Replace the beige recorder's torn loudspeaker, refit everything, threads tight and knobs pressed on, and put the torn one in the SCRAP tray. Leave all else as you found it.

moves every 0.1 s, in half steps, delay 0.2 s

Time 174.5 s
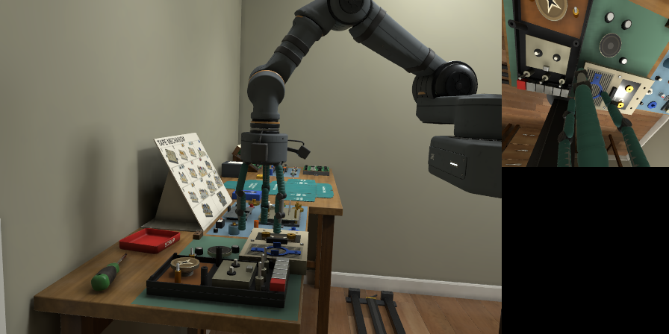C507 R504555471501600499431501572072e544438476

R418514457499596502500e447542470
R416512456499596502500e447548470
R418512457501594503500
R423512459501588503500
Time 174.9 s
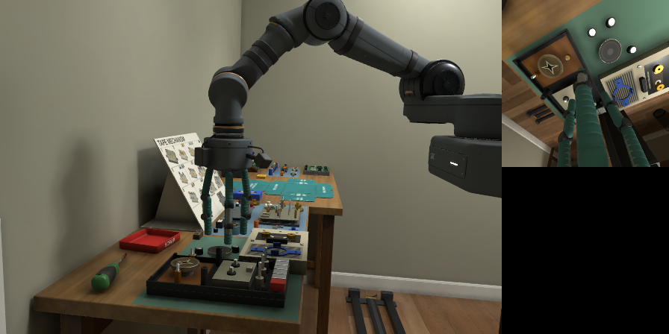C507 R486557461501600500497501600072e531447469

R445518471499564502500
R466520483499538504500
R487512495500518504500
hold
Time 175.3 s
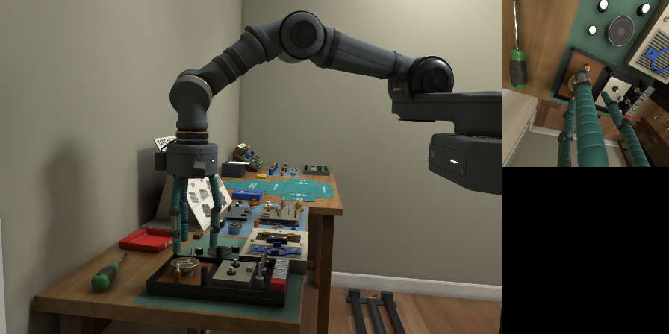C507 R470560453502600500556499583072e519457463

hold
hold
hold
R498514499
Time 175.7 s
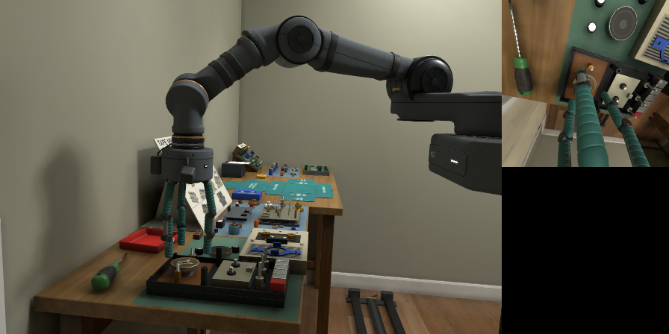C507 R468562452500600500563500578072e519459462

R498528499
R498534499
R500530500
R500516500
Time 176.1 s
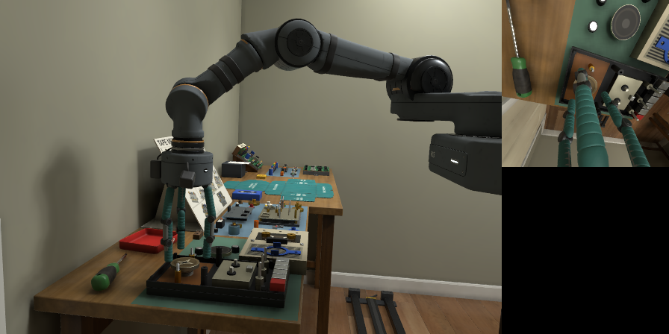C507 R468565452500600500563500578072e518461462

hold
hold
R501500498500500500478
hold
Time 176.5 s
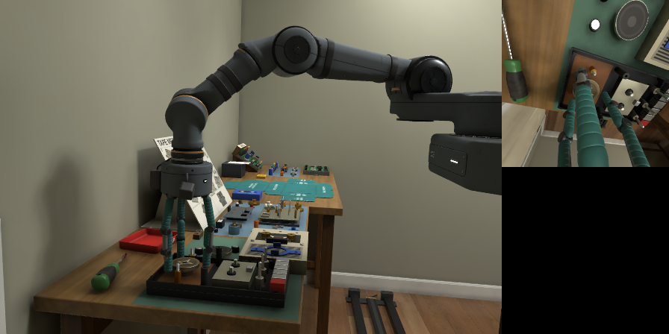C507 R468569452500600500563500578072e517464461

hold
R500500500
hold
hold
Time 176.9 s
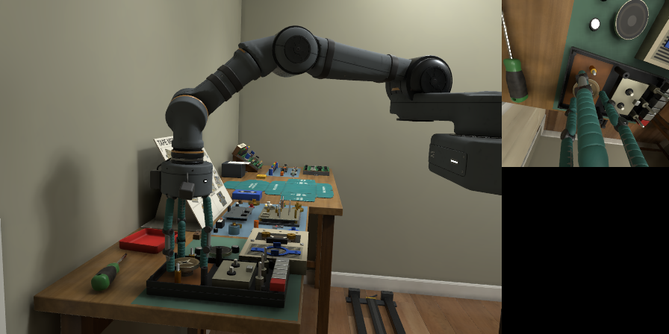C507 R468569452500600500563500578058e517464461

hold
hold
R500500500500500500490
hold
hold
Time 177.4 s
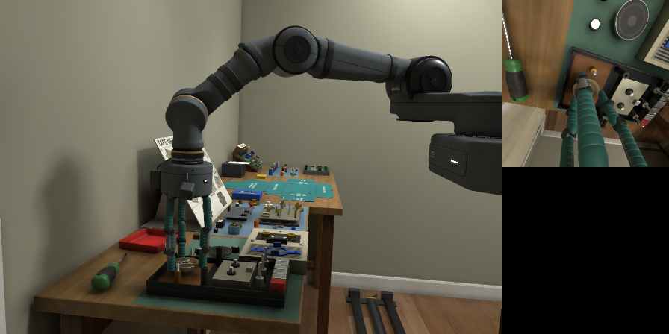C507 R468569452500600500563500578056e517464461

hold
hold
R500482500
R500458500
R499426502
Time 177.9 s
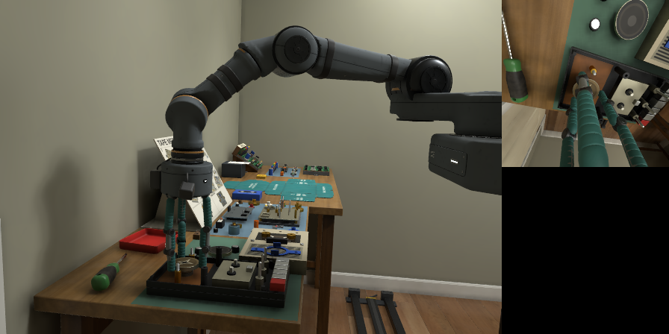C507 R468569452500600500563500578056e517464461

R497406508500498500500
R485416535501488503500
R469446567504476506500
R455488592505470508500
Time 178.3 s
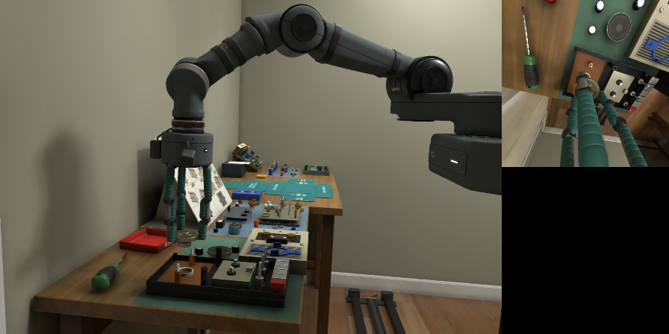C507 R467552453498600500561501579056e520453462

R449518603509466512500
R449532605510464514500e491540552
R449532603510464514500
R451532605510464512500
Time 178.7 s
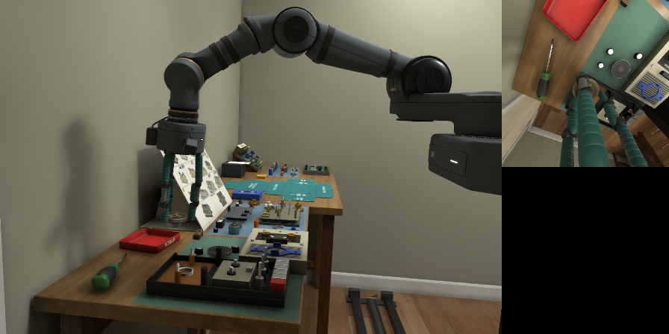C507 R458551474492600503540500591056e519452471

R449532605510464512500
R448532602512466513500
R452530595512468513500
R466524570509476510500
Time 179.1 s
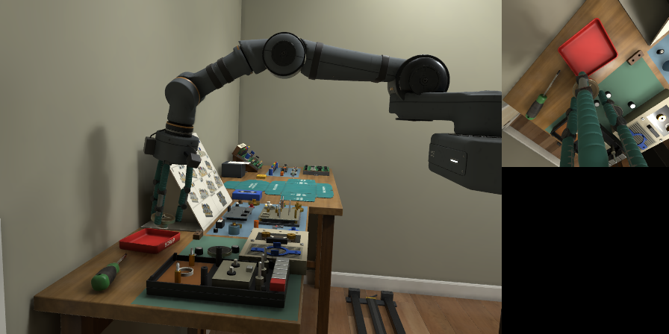C507 R447558497482598506514496599056e516463483

R478518543506486507500
R487510519505494504500
hold
hold
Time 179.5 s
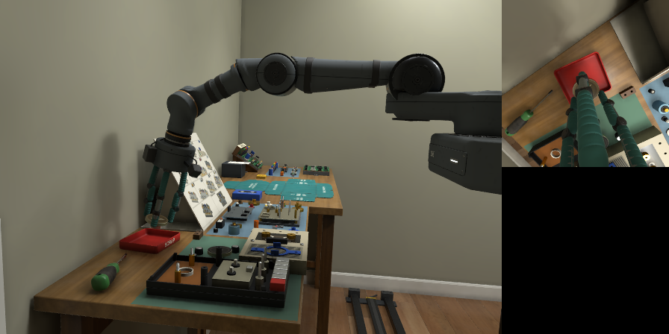C507 R441563510476597508499491600056e513472489

hold
hold
R500510494
R502522490499500497500
R501532492
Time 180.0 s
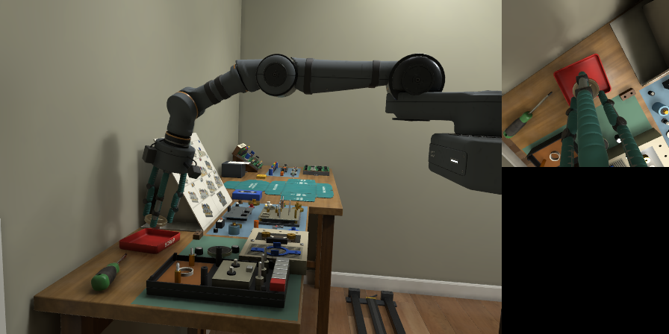C507 R441563510475596509499490600056e513473489

R499534497
R498528499
R499516502
R500506500
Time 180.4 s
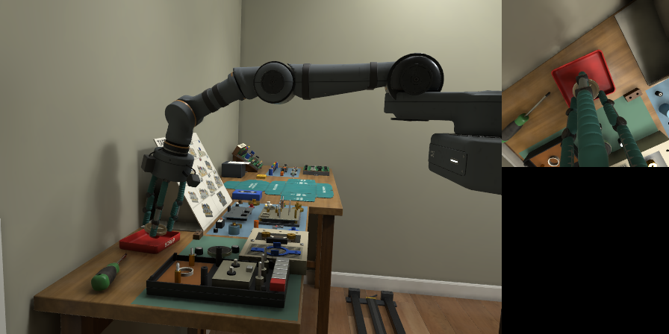C507 R441569509476597508499491600056e512478488

hold
hold
hold
R500500500500500500510
hold
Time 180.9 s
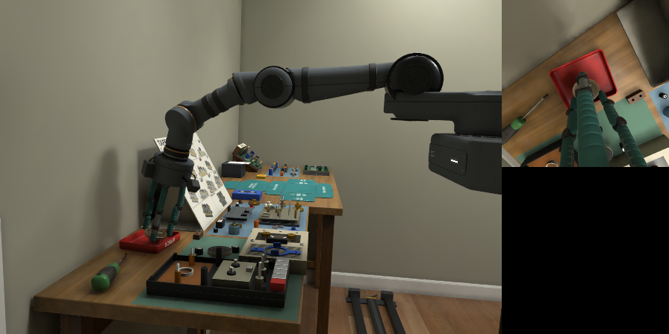C507 R441571509476597508499491600056e512480488

hold
hold
hold
hold
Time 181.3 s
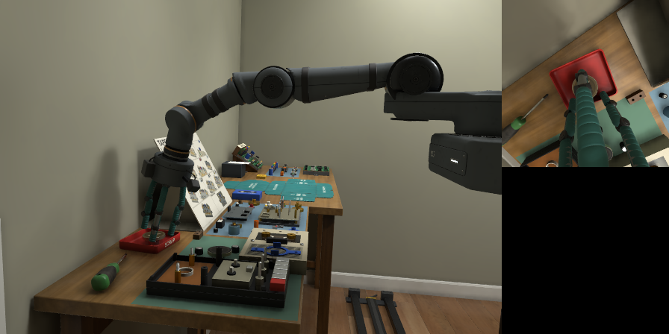C507 R441571509476597509499491600066e512480488

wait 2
R507480498500502500500
R520460492498508499506
R551458476491532497500e532434505
R586470457482558491500e544432501
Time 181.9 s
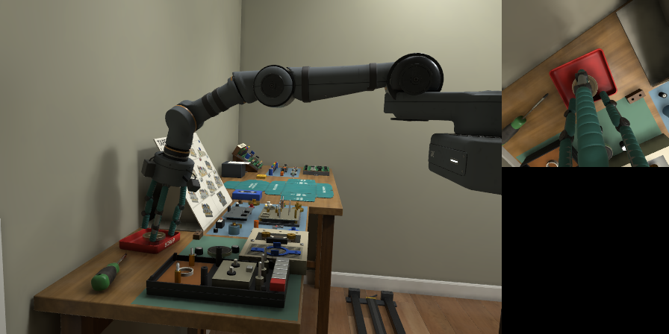C507 R441570509476597509499491600066e513477488

R607490446477578487500e546440496
R615508442478588484500e540454489
R616518440481590482500e537468486
R609518442483588481500
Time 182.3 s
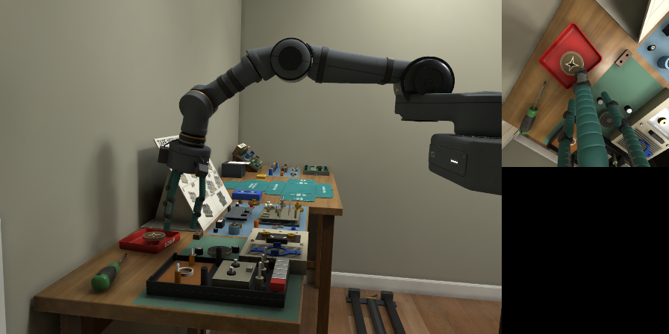C507 R457563500483598506538500593072e521463488

R586514457487570484500
R557508472491546488500
R527506484496522492500
R508504495500506496500
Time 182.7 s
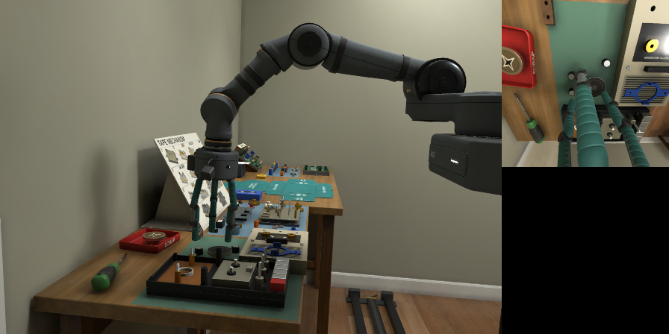C507 R480566489497600501585502553072e529457485

hold
hold
hold
R500502500500484500500
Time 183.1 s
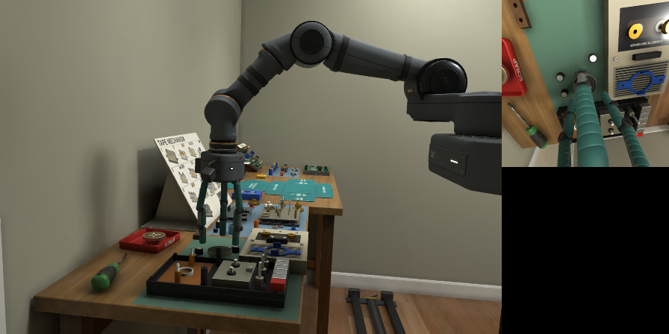C507 R483567487500600500590500544072e529456485

R499504497500464500500
R499506497500440500500
R501508498500420500500
R501510498500412500500
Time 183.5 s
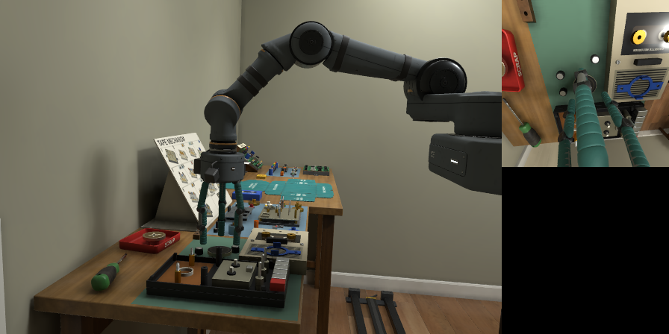C507 R483567487500600500583500556072e529456485

R501512498500416500500
R501522498500444500500
R500530500500476500478
R500522500500492500500
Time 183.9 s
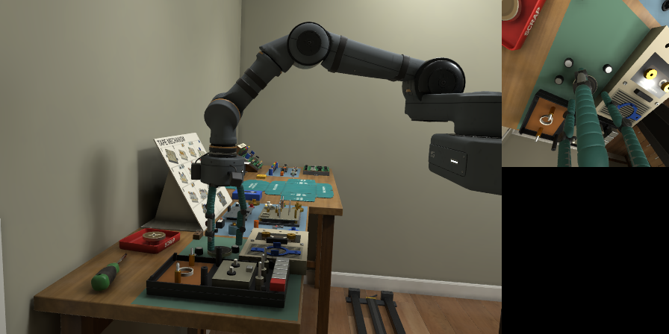C507 R483569486500600500535500594072e528457485

hold
R500500500
R500500500
hold
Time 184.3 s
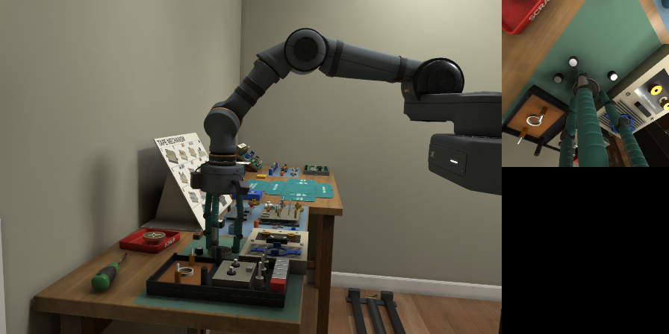C507 R483574486500600499523500597058e527460484

hold
hold
R500500500500500500490
hold
hold
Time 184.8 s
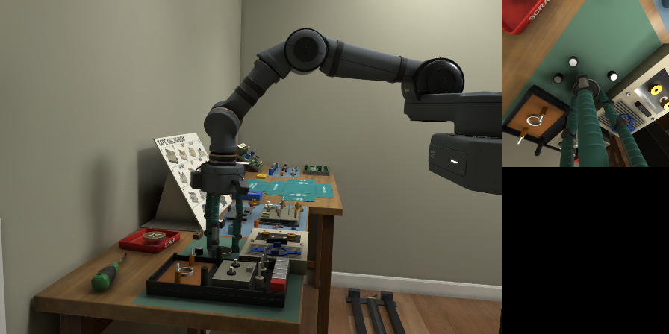C507 R483574486500600499524501597056e527460484

hold
hold
R500484500
R499464497500502500500e515476499
R496436488500504500500e517462494
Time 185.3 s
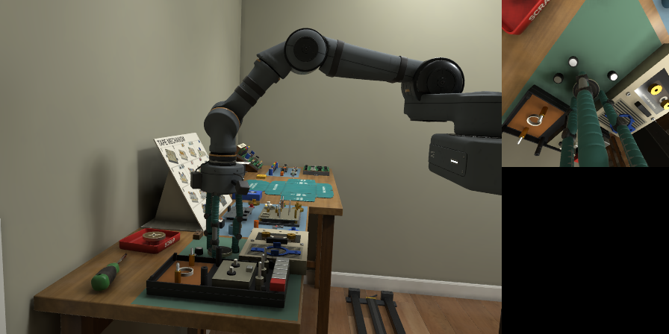C507 R483574486500600499524501597056e527460484

R491418473501510498500
R477426447501520498500
R465444421501528498500
R460456406500532500500
